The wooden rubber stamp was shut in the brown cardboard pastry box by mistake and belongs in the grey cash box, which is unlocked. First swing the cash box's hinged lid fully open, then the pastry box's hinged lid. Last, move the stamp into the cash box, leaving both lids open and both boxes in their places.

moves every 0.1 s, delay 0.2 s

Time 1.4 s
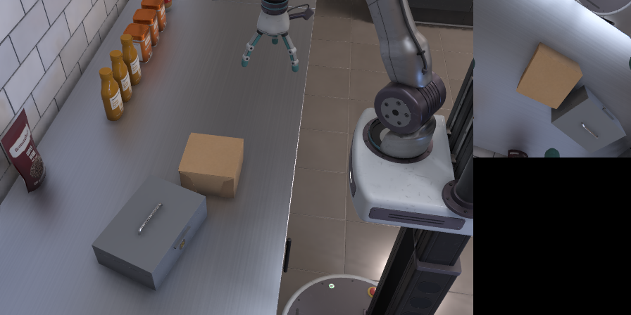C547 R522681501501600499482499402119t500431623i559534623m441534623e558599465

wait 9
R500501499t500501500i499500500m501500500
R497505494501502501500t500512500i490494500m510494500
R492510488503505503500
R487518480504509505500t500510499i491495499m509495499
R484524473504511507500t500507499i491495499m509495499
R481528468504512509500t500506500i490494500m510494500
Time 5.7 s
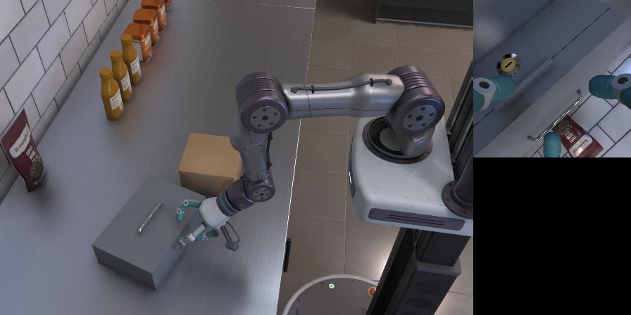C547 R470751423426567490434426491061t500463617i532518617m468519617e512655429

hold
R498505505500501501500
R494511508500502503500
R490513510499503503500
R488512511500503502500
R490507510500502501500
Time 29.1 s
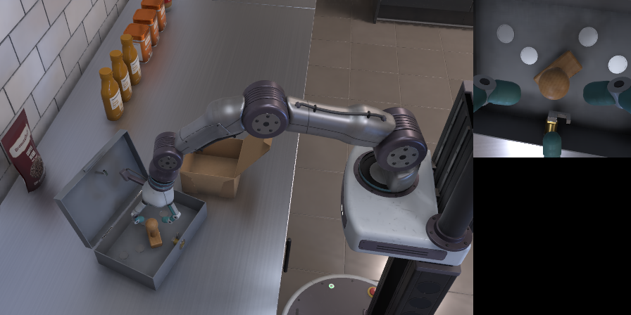C547 R450748435474596499575521563051t500468613i528516612m472516612e514666437

R525462502
R522467502
R517475502
R512482501
R507490501
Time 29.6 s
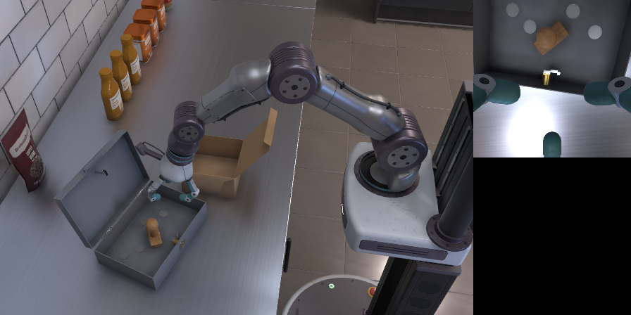C547 R463727436473596500575521563051t500468613i528516612m472516612e528643437

hold
hold
hold
hold
hold
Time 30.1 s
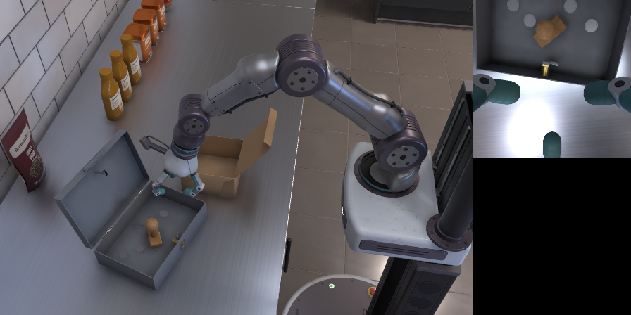C547 R464725436474597500575520563051t500468613i528516612m472516612e529641437

hold
hold
hold
hold
hold
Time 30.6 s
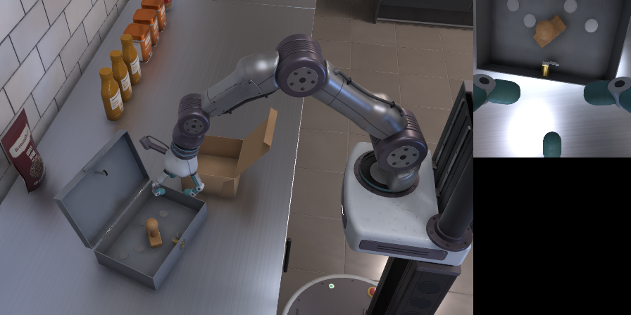C547 R464725436474597500575520563051t500468613i528516612m472516612e529641437

hold
hold
hold
hold
hold
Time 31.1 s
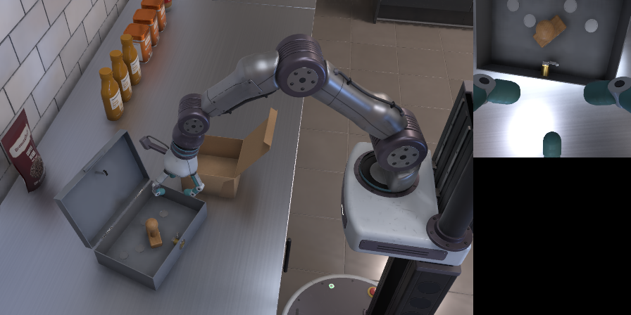C547 R464725436474597500575520563051t500468613i528516612m472516612e529641437

done
